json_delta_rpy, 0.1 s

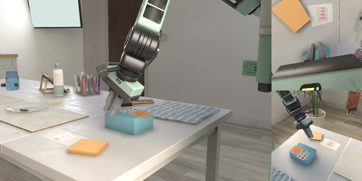R 495 351 85, 50 12 -86, 83 21 51, 12. Camera -137 757 270, 77 -61 -17, -62 -78 0

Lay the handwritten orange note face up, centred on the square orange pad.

{"arm": {"position": {"x": -8.6, "y": -21.8, "z": 0.8}, "rotation": {"roll": 0.8, "pitch": -3.5, "yaw": -0.1}}}
